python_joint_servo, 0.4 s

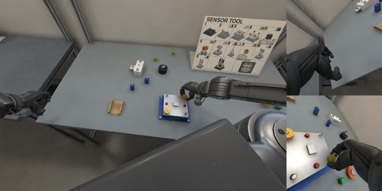R joints 89 105 -125 136 31 -37 52, 336 -355 63, 1 0 -100, 100 10 1, 22, tips 14 22 104, 20 56 105, 5 56 105, -8 35 47, -18 35 43. L joints 105 70 -123 118 63 -39 38, 491 256 132, 0 0 -100, -92 40 0, 20, tips 14 -17 90, 14 -62 92, 5 -36 62, -8 -34 55, -18 -32 50. Torso joints 747. Base. Head -23 57. Camera 116 -27 583, 50 -21 -84, -39 -92 0
right.servo_j([1.547, 1.828, -2.175, 2.371, 0.539, -0.643, 0.916])
right.gripper.move(0.022)
right.move_thumb(0.014, 0.022, 0.104)
right.move_index(0.020, 0.056, 0.105)
right.move_middle(0.005, 0.056, 0.105)
right.move_ring(-0.008, 0.035, 0.047)
right.move_little(-0.018, 0.035, 0.043)
left.servo_j([1.840, 1.216, -2.152, 2.060, 1.094, -0.673, 0.661])
left.gripper.move(0.020)
left.move_thumb(0.014, -0.017, 0.090)
left.move_index(0.014, -0.062, 0.092)
left.move_middle(0.005, -0.036, 0.062)
left.move_ring(-0.008, -0.034, 0.055)
left.move_little(-0.018, -0.032, 0.050)
torso.move(0.747)
base.move(0.000, 0.000, 0.000)
head.move(-0.399, 0.998)

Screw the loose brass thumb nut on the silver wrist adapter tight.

right.servo_j([1.275, 1.802, -1.896, 2.254, 1.143, -0.418, 0.091])
right.gripper.move(0.033)
right.move_thumb(0.013, 0.016, 0.104)
right.move_index(0.020, 0.063, 0.106)
right.move_middle(0.005, 0.062, 0.105)
right.move_ring(-0.008, 0.035, 0.048)
right.move_little(-0.018, 0.034, 0.044)
left.move_thumb(0.014, -0.016, 0.091)
left.move_index(0.015, -0.062, 0.091)
left.move_ring(-0.009, -0.034, 0.055)
left.move_little(-0.017, -0.032, 0.049)
